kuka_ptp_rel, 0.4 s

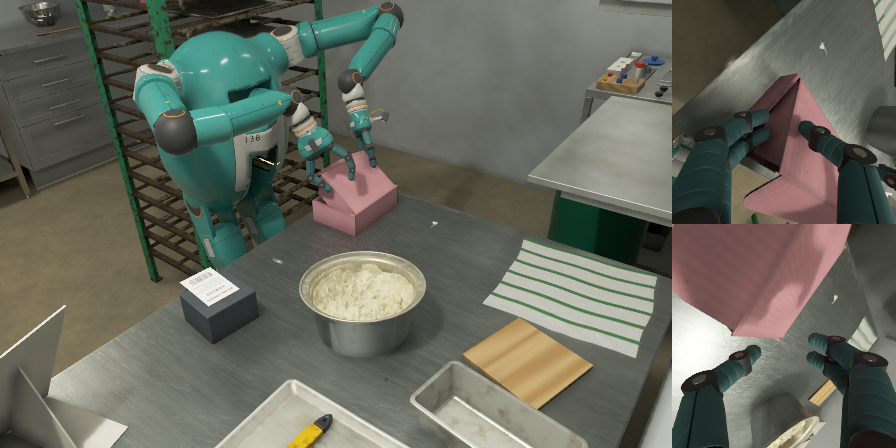R joints 87 50 -72 121 60 -76 50, 458 -38 146, 46 21 -86, 62 63 48, 51, tips 0 -34 145, 12 34 146, -12 33 147. L joints 98 71 -98 135 -126 55 57, 425 145 115, 47 -20 -86, 62 -61 49, 31, tips 0 25 145, 12 -24 147, -12 -24 146. Torso joints 483. Base. Camera 1285 -976 790, -57 63 -53, 76 65 -4

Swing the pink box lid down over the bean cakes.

R: PTP_REL {A1 7.56, A2 -7.35, A3 2.63, A4 -7.46, A5 10.40, A6 -10.56, A7 16.48}
R: GRIP(49.4)
R: SET_index({index_x 0.0, index_y -1.0, index_z 0.0})
L: PTP_REL {A1 0.97, A2 -0.03, A3 -1.07, A4 0.09, A5 -0.13, A6 -0.46, A7 0.50}
L: GRIP(28.5)
